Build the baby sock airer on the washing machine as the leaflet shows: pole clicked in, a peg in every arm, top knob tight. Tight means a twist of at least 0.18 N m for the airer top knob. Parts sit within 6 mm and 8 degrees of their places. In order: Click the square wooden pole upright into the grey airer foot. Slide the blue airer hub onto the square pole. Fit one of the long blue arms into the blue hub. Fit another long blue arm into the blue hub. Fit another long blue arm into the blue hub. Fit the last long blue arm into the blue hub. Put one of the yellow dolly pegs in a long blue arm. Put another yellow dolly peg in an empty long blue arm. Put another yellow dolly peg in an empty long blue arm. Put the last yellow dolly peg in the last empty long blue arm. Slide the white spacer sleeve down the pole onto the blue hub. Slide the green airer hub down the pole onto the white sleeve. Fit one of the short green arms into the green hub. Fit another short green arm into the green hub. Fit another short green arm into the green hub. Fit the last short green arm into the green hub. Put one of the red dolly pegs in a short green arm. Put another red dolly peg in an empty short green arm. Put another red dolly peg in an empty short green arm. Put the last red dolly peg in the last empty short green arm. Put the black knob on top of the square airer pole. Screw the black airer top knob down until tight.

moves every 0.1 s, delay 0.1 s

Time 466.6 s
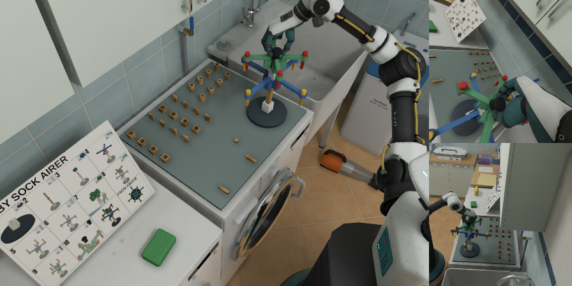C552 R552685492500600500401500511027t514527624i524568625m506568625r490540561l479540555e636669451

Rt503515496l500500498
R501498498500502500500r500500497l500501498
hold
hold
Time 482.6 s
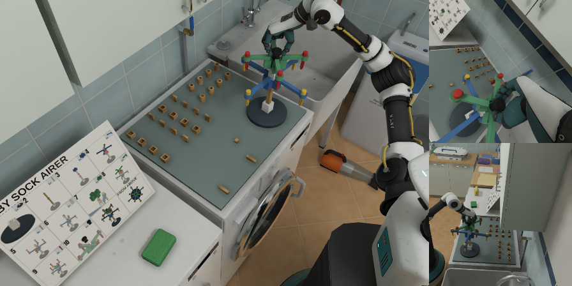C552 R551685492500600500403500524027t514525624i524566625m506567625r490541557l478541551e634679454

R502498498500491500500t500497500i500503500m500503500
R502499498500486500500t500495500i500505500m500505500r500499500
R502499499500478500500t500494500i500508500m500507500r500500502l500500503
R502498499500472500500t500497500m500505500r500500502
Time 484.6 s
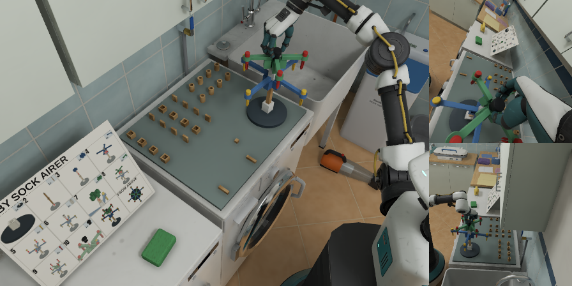C552 R551685492500600500413500451031t515523624i524568626m506569625r490540566l478540559e615650442

R502499498500504500500t500499500i499500500m500498500
R502499498500508500500t501506499i499496499m500498499r500500499
R503499498500517500500t501514497i499492498m500495498r500500497l501500498
R503500499500525500500t501513497
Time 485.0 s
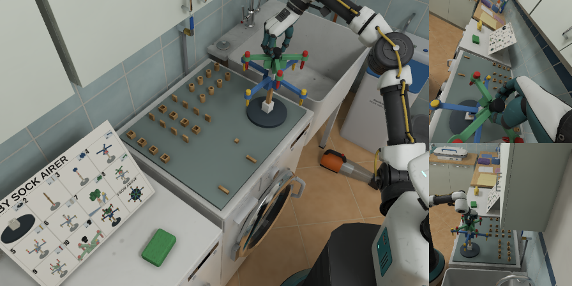C552 R551685492501600500410501457029t515523624i524566626m506567626r490540566l478540559e619651443

R503499498500530500500i499492498m499494498r500500497l501500497
R502499498500532500500t503513497i498491497m499492497r500500497
R501499498501533500500t503514496i498489497m499490496l500500498
R501499498501532500500r499500497l500500498
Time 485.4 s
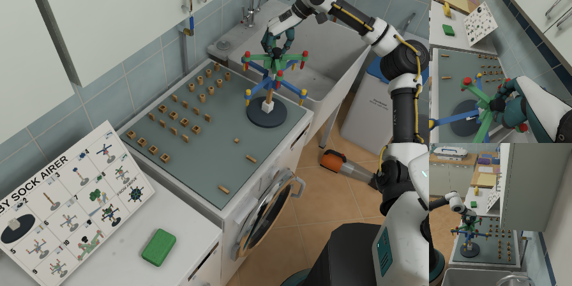C552 R551685492501600499400501493027t514525624i524566626m506567625r491540562l479540556e634663449

R501498498501522500500m500491497l500500498
Rr500501497l500501498
Rt503513498i499492498m500493498l500501498
R502498498t503510498i499493498m500495498r500501498l500501498
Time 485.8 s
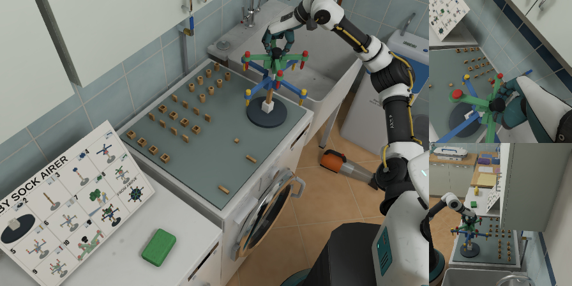C552 R551685492500600500403500524026t514525624i524565626m506566625r490540559l479540553e634680454

Rt503511498l500501498
Rt503513497i499492498m500493498r499501499
R501498498500499500500t501507499i499496499m500496499r500501500
R501498498500497500500t499500500i500499500m500499500r500500501l500499501
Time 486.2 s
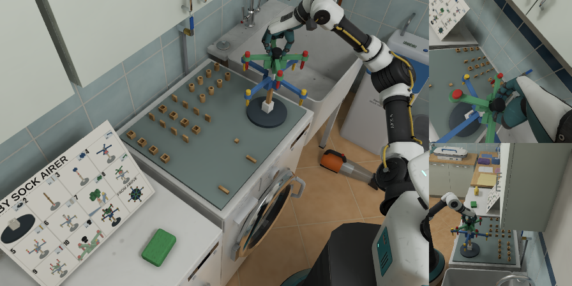C552 R551685492500600500403500524027t514525624i524566626m506566625r490541557l478541551e634679454

R502498498500494500500t500498500i500502500m500502500
R502499498500489500500t500496500i500504500m500504500
R502499498500482500500t500493500i500509500m500507500r500500502l500500502
R502499499500474500500t501496500i500508499m500507499r500499504l500500503
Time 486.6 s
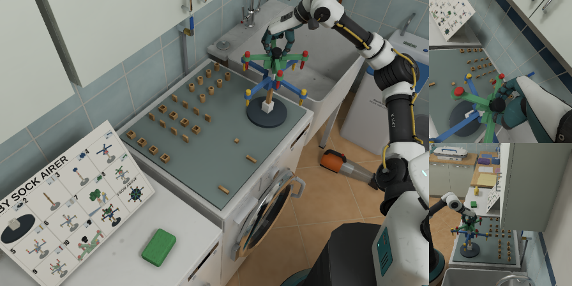C552 R551685492500600500401500516032t514522624i524569626m506569625r490541558l478541552e635675453

R501498499500468500500t501499500i500504500m500504500r500499504
R500497499500467501500r500499504l501498503
R499496498500469501500r500500504l501498503
R499497498500471501500r500500502l501499504
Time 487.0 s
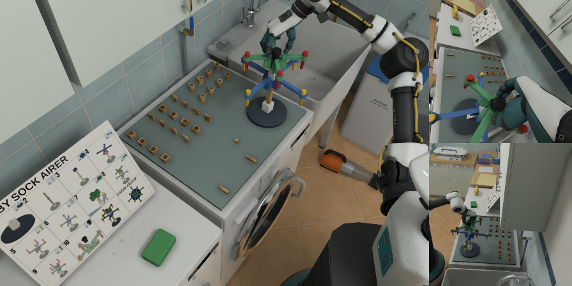C552 R552685492501600500403501476042t515519624i524576626m506575625r490540562l478540555e629656446

R499498497500480501500r500500502l500500502
R500498497500490501500l500500501
Rl500500501
hold
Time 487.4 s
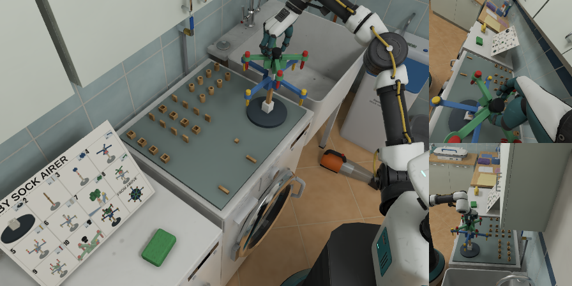C552 R551685492500600500414500449042t515519624i524575626m506575625r490540565l478539559e614650442

hold
hold
R501500497500501500500t500503500i500495500m500496500
R501500497500502500500t500505500i500493500m500495500
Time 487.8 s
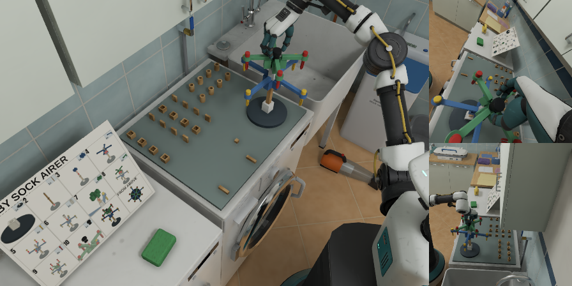C552 R551685492500600500414500449042t515519624i524575626m506575625r490540566l478539560e613650442

R502499498500502500500i500493499m500495500
R502498498500502500500t500504500i500493499m500495500
R502498497500502500500t500504500i500494500m500495500
R501499497500503500500t500499500i499500500m500495500
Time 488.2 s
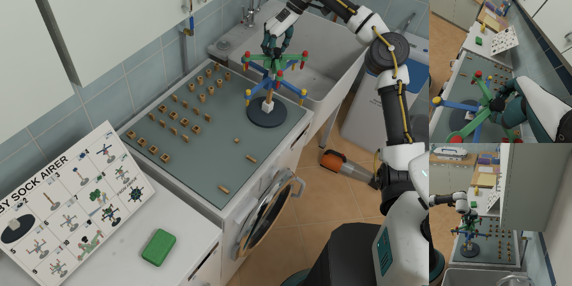C552 R551685492500600500413500451031t515523624i524568625m506569625r490540566l478539560e615650443

R502499498500505500500m500495500
R502499498500508500500t501507499i499496499m500498499l500500499
R503499498500516500500t502514498i499492499m500496498r500500497l501500497
R503499499500525500500t501512498
